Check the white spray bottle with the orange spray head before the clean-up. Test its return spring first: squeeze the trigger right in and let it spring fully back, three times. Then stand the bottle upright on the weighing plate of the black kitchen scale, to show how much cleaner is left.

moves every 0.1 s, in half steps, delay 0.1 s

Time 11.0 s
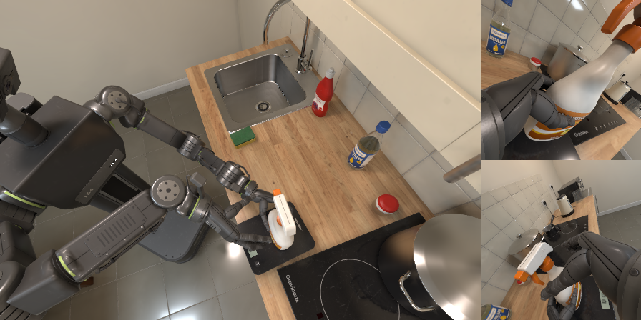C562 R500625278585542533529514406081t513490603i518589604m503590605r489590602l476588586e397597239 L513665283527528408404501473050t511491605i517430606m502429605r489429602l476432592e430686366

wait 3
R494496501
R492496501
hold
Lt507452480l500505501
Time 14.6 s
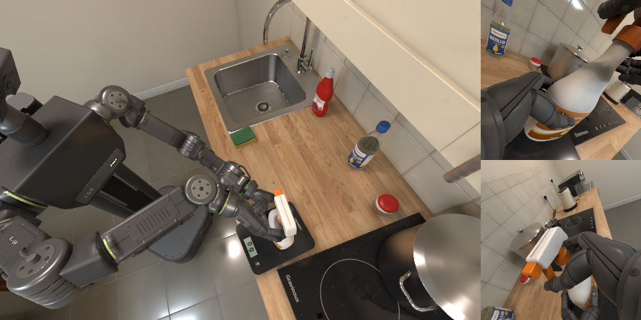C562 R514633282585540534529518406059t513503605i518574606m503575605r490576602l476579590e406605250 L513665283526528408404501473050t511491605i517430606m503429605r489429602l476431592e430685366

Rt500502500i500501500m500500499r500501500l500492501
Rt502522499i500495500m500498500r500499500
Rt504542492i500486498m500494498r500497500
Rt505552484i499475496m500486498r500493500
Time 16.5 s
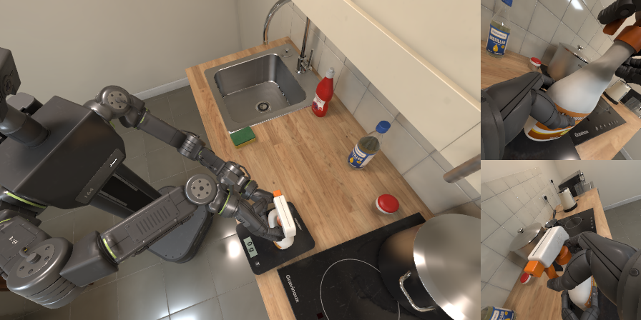C562 R514633282585540534529517406057t510506604i517574605m503576606r489578602l476568592e406605250 L513665283527528408404501473050t512492605i517430605m503429605r489429602l477431592e430685366

Rt503488500i501512499m500511499r500510500l501508498
Rt502495500i500503500m500503500r500503500l500504498
Ri500496500m500496500r500496500 Lm500514497r501507499l501503500
Rt500502500i500494500m500494500r500495500
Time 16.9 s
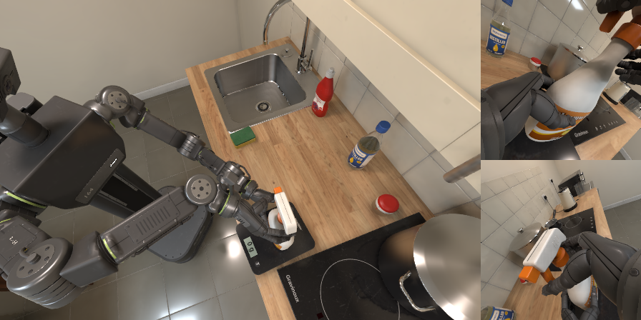C562 R514633282585540534529518406079t513495604i518586605m503588605r489589602l477581589e406605250 L513665283527528408404501473050t513492605i517430605m503429605r489430602l476432592e430686366

Ri500497500m500495500r500495500
Rr500495500l500499501
Rr500497500
Rl501500500
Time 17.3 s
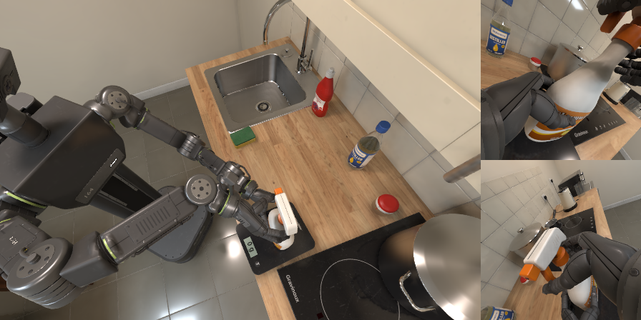C562 R514633282585540534529518406073t513497604i518582605m503582605r490583602l476582589e406605250 L513665283527528408404501473050t513492605i517430605m503429605r489430602l476432592e430686366

Rl500501500
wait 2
Rt500507500i500494500m500494500r500494500l500495502
Rt500512500i500488500m500489500r500488500l500492503
Rt500513500i500487500m500488500r500487500l500492503
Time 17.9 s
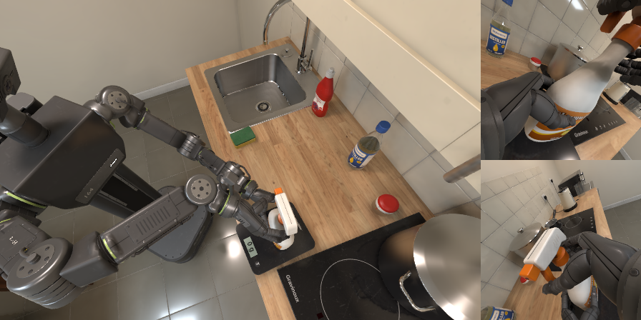C562 R514633282585540534529518406070t513498604i518581605m503581605r490581602l476581589e406605250 L513665283527528408404501473050t513492605i517430605m503429605r489430602l476432592e430686366

Rt500513500i500488500m500488500r500488500l500490501
Rt500511500i500497500m500499499r500499500l500495500
Rt503531496i500490499m500496499r500497500
Rt505547487i499481497m500492498r500495500
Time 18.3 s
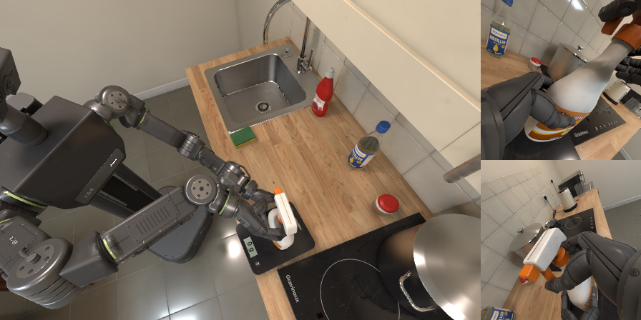C562 R514633282585540533529517406055t512503604i518570605m503571606r490573602l477569592e406605250 L513665283527528408404501473050t513492605i517430605m503429605r489430602l476432592e430686366

Rt505548484i499475496m500487498r500492500
Rt506541482i499470492m500480495r500490499l500499500
Rt507540482i499469492m500479496l500493500
Rt508541481i499469491m501479495l500492500
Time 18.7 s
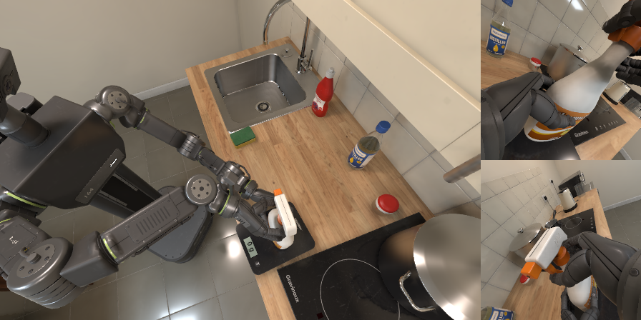C562 R514633282585540533529517406041t511517604i518569605m503571605r489574602l477570592e406605250 L513665283527528408404501473050t512492605i517430605m503429605r489429602l476432592e430686366

Ri499470492r501489500
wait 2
Rt505523494i499484498m500490499r500495500
Rt500501500i500501500m499500500r500500499
Rt500499500i500501500m500501500r500501500l500502500
